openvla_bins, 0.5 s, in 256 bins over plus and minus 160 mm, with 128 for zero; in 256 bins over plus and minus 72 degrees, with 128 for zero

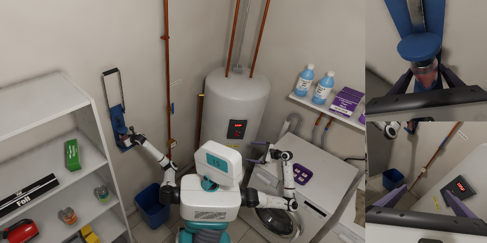R 487 215 1679, -71 -2 70, 39 -85 36, 128. L -447 135 1754, -63 6 77, 67 -47 58, 89. Camera 2290, 2 -76 -64

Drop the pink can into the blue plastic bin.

128 128 128 128 128 128 255 128 128 128 128 128 128 153
